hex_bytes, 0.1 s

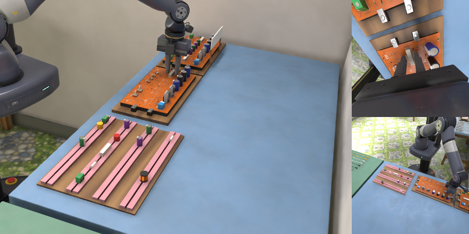R 28 658 1404, -1 100 -1, 94 1 -34, 23. Base. Camera 696, 3 52 85, 100 -6 0

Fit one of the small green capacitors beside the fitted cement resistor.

7E580977F800800800BCD800800800
